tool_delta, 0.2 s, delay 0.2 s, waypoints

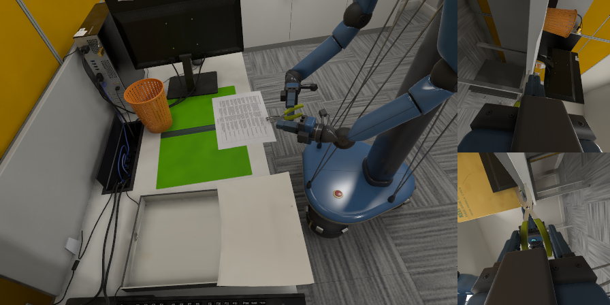R 165 694 766, -21 1 -98, 5 100 0, 60. L 114 682 687, -89 6 46, -5 -100 3, 0. Base. Camera 1436, -9 76 64, 99 11 0

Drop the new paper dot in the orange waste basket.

R501500500500500501499 L496525501515492524500 B500500500
